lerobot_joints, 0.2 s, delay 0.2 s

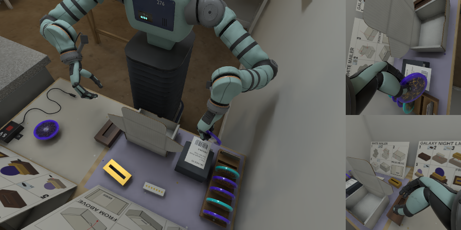R joints 50 44 -32 115 81 -79 101, 490 -42 207, -16 70 -70, 98 5 -17, 28, tips 12 19 104, 18 59 106, 3 60 105. L joints 33 67 -12 112 96 -112 33, 471 383 174, -11 41 -90, -84 44 30, 3, tips 13 -31 104, 15 -47 105, 4 -46 105. Torso joints 249. Base. Camera 792 312 704, -54 -11 -84, -36 93 10
{"right_j1.pos": 49.9, "right_j2.pos": 43.9, "right_j3.pos": -32.5, "right_j4.pos": 115.3, "right_j5.pos": 81.3, "right_j6.pos": -79.4, "right_j7.pos": 100.9, "right_grip.pos": 34, "right_thumb_x.pos": 12.1, "right_thumb_y.pos": 19.3, "right_thumb_z.pos": 104.4, "right_index_x.pos": 17.8, "right_index_y.pos": 59.3, "right_index_z.pos": 105.6, "right_middle_x.pos": 3.4, "right_middle_y.pos": 59.8, "right_middle_z.pos": 105.1, "left_j1.pos": 33.3, "left_j2.pos": 67.4, "left_j3.pos": -11.5, "left_j4.pos": 112.0, "left_j5.pos": 96.0, "left_j6.pos": -112.0, "left_j7.pos": 33.4, "left_grip.pos": 4, "left_thumb_x.pos": 13.3, "left_thumb_y.pos": -30.9, "left_thumb_z.pos": 104.1, "left_index_x.pos": 15.3, "left_index_y.pos": -47.0, "left_index_z.pos": 105.1, "left_middle_x.pos": 3.8, "left_middle_y.pos": -46.4, "left_middle_z.pos": 105.1, "t1.pos": 249.2, "forward.pos": 0.0, "left.pos": 0.0, "turn_left.pos": 0.0}

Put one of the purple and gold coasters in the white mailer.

{"right_j1.pos": 49.8, "right_j2.pos": 43.9, "right_j3.pos": -32.4, "right_j4.pos": 115.4, "right_j5.pos": 81.3, "right_j6.pos": -79.3, "right_j7.pos": 100.8, "right_grip.pos": 34, "right_thumb_x.pos": 12.2, "right_thumb_y.pos": 19.1, "right_thumb_z.pos": 104.5, "right_index_x.pos": 17.7, "right_index_y.pos": 58.8, "right_index_z.pos": 105.6, "right_middle_x.pos": 3.5, "right_middle_y.pos": 60.0, "right_middle_z.pos": 105.2, "left_j1.pos": 51.6, "left_j2.pos": 58.8, "left_j3.pos": -32.4, "left_j4.pos": 109.8, "left_j5.pos": 107.0, "left_j6.pos": -127.7, "left_j7.pos": 34.0, "left_grip.pos": 0, "left_thumb_x.pos": 13.3, "left_thumb_y.pos": -49.8, "left_thumb_z.pos": 96.1, "left_index_x.pos": 16.3, "left_index_y.pos": -33.1, "left_index_z.pos": 99.1, "left_middle_x.pos": 3.4, "left_middle_y.pos": -40.2, "left_middle_z.pos": 102.2, "t1.pos": 249.6, "forward.pos": 0.0, "left.pos": 0.1, "turn_left.pos": 0.0}
